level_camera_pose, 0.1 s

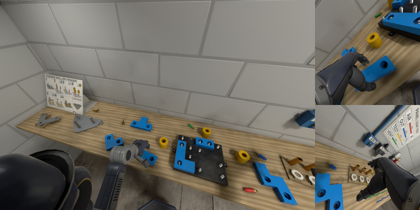R 650 485 118, 30 94 15, 68 -32 66, 96, tips 15 -12 123, 21 106 124, 4 106 125, -13 107 122, -28 104 102. L -86 647 282, 0 100 0, -44 0 -90, 68, tips 15 -5 124, 24 -89 126, 6 -89 125, -10 -40 66, -21 -39 59. Base. Head 17 42. Camera 685, 0 67 75, 100 0 0
R663621280530594515568468566096t500500500i500500500m500500500r500500500l500500500 L479662320500600500456500410068t500500500i500500500m500500500r500500500l500500500 B500500500 E500500

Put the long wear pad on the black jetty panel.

L478665321500600500456500410069r500500499
